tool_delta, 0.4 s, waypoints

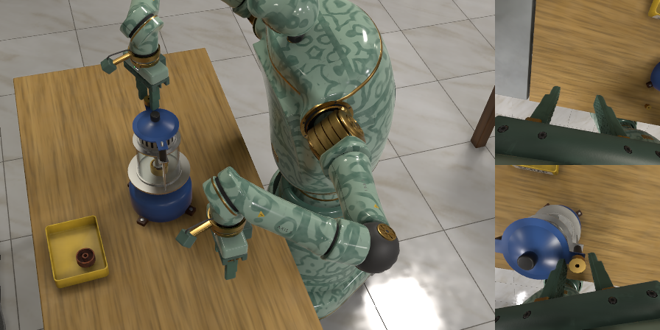R -178 1069 1129, 0 100 0, -66 0 75, 35. L 9 1091 708, 0 100 1, -31 -1 95, 55. Base. Camera 1361, 4 75 66, 100 -5 0

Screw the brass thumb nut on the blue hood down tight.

R499500500500500503465 L500500500500500501500 B500500500
